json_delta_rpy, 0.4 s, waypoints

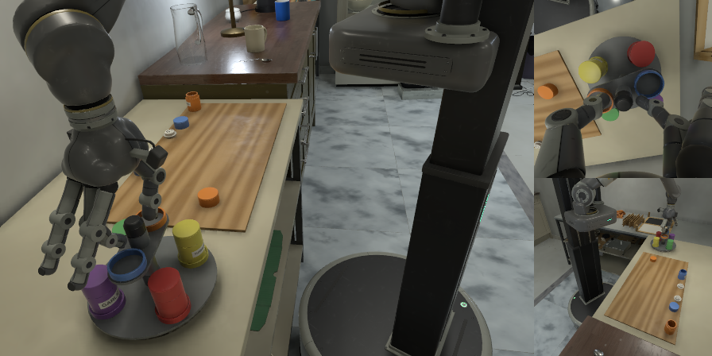R 272 580 163, 0 0 -100, -14 99 0, 44, tips 0 -35 175, 30 125 157, 0 32 178, -30 125 157. Base. Camera -182 800 533, 52 -64 -56, -81 -58 -8

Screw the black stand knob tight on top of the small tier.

{"arm": {"position": {"x": 0.9, "y": 1.1, "z": 0.9}, "rotation": {"roll": 0.1, "pitch": 0.0, "yaw": 49.2}, "thumb": {"thumb_x": 0.0, "thumb_y": -0.1, "thumb_z": -0.1}, "index": {"index_x": 0.0, "index_y": 0.2, "index_z": 0.4}, "middle": {"middle_x": 0.0, "middle_y": 0.4, "middle_z": 0.0}, "ring": {"ring_x": 0.0, "ring_y": 0.4, "ring_z": 0.2}}}
